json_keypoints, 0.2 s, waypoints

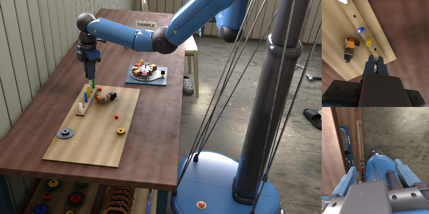R 178 -493 108, 0 0 -100, -94 -33 0, 94. L 620 119 98, 0 0 -100, 83 -56 0, 11. Base. Camera 110 1288 783, 14 -82 -55, -98 -21 5
{"right": {"points": [178.5, -493.8, 227.6, 232.2, -474.7, 107.6, 124.5, -512.0, 107.6]}, "left": {"points": [620.0, 119.2, 218.1, 633.0, 110.7, 98.1, 607.6, 127.8, 98.0]}, "base": [0.0, 0.0, 0.000]}

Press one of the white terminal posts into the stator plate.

{"right": {"points": [178.4, -493.8, 227.6, 232.1, -474.7, 107.6, 124.4, -512.1, 107.6]}, "left": {"points": [608.7, 102.2, 244.7, 617.1, 96.7, 124.7, 600.3, 108.0, 124.7]}, "base": [0.1, 0.0, 0.000]}
